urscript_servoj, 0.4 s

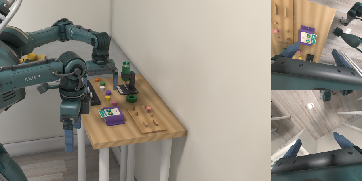R joints -21 124 36 104 123 -92 32, 394 -336 309, 0 0 -100, 0 100 0, 110. L joints 84 63 -76 118 92 -99 165, 397 268 157, 0 1 -100, -93 -36 0, 110. Torso joints 354. Base. Camera 588 -1384 976, -2 90 -44, 100 5 4
servoj([-0.3616, 2.1675, 0.6285, 1.8186, 2.1546, -1.6051, 0.5518]) # right
rq_move(0) # right
servoj([1.4740, 1.0982, -1.3335, 2.0508, 1.5978, -1.7289, 2.8838]) # left
rq_move(0) # left
set_torso([0.354])
set_base([0.000, 0.000, 0.0000])

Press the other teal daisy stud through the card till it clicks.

halt
